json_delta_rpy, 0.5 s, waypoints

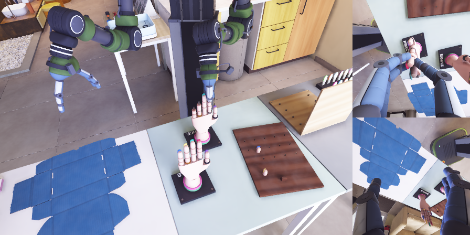R 565 -269 352, -1 0 -100, -94 35 0, 126, tips 0 -75 146, 12 74 147, -12 74 147. L 395 155 251, -8 2 -100, 98 18 -7, 4, tips 0 13 145, 12 -9 146, -12 -8 146. Base. Camera 1031 237 792, -67 -24 -71, -24 97 -10

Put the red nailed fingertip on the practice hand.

{"right": {"position": {"x": -0.7, "y": -0.2, "z": 0.3}}, "left": {"position": {"x": -1.5, "y": -0.2, "z": 1.9}, "rotation": {"roll": 0.0, "pitch": 0.1, "yaw": 0.0}, "grip": 0.06, "thumb": {"thumb_x": 0.0, "thumb_y": 2.4, "thumb_z": 0.4}, "index": {"index_x": 0.0, "index_y": -2.7, "index_z": 0.3}, "middle": {"middle_x": 0.0, "middle_y": -2.7, "middle_z": 0.1}}, "base": {"forward": 0.0, "left": -0.1, "turn_left": 0.0}}
